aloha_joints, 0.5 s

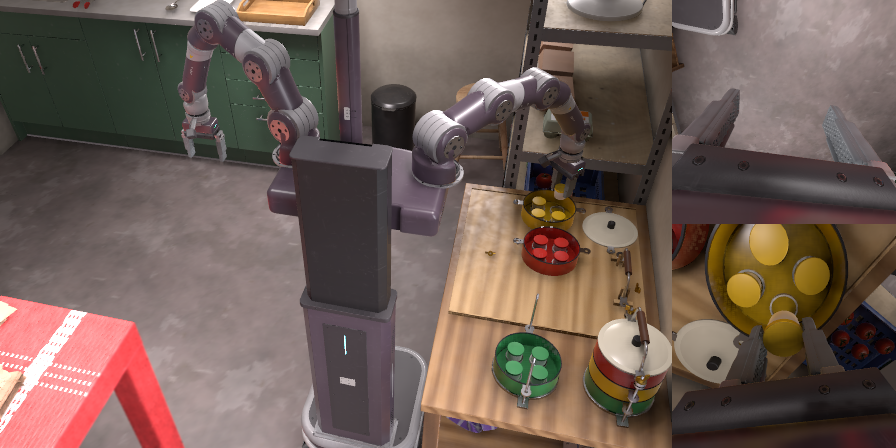R joints 43 74 10 58 0 37 2, 432 -532 107, 0 0 -100, 70 71 0, 41. L joints 72 24 27 104 0 25 -72, 173 528 267, 0 0 -100, 0 100 0, 94. Torso joints 879. Base. Camera -1248 -347 1396, 71 24 -67, 27 -96 -5
[1.250, 0.422, 0.469, 1.807, -0.001, 0.445, -1.249, 1.00, 0.747, 1.294, 0.181, 1.021, 0.003, 0.641, 0.031, 0.43, 0.879, 0.000, 0.000, 0.000]

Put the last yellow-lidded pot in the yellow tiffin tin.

[1.251, 0.422, 0.469, 1.807, -0.001, 0.445, -1.250, 1.00, 0.749, 1.477, 0.146, 0.866, 0.003, 0.646, 0.029, 0.39, 0.879, 0.000, 0.000, 0.000]
